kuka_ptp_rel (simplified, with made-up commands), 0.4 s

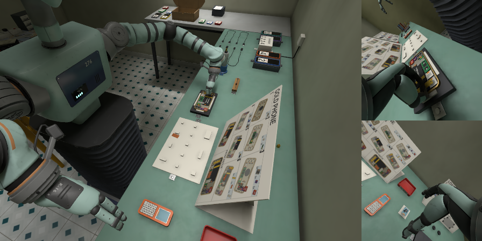R joints 144 108 -124 130 -119 72 -148, 436 -326 267, 0 0 -100, 100 0 0, 81, tips 13 -10 103, 18 89 104, 3 90 105. L joints 44 77 -50 77 146 -78 -65, 472 395 14, 0 0 -100, -15 99 0, 0, tips 14 -33 89, 16 -41 89, 5 -37 57. Torso joints 218. Base. Camera 627 -355 629, -27 62 -74, 93 38 -2

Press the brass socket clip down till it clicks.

R: PTP_REL {A1 0.24, A2 0.83, A3 0.11, A4 0.51, A5 -0.25, A6 0.50, A7 -0.38}
L: PTP_REL {A1 -0.14, A2 2.11, A3 0.64, A4 2.67, A5 0.27, A6 0.53, A7 1.57}
